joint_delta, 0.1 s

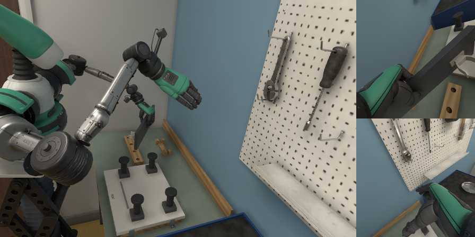R joints 95 46 -57 104 -113 85 -73, 535 -108 575, 34 66 -67, 82 -56 -13, 96, tips 15 -12 123, 21 106 124, 4 106 125, -13 107 122, -28 104 102. L joints 54 89 -72 105 92 -36 -12, 442 391 181, 0 0 -100, -91 41 -1, 9, tips 17 -28 124, 21 -53 127, 3 -52 125, -13 -50 121, -27 -48 109. Torso joints 448. Base. Camera 384 -870 852, 17 88 -44, 98 -13 11

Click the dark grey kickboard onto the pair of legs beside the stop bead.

R500501500501500500500500 L495496509531610464310491t501458480i497529486m501510494r501503499l501500500 B500500500
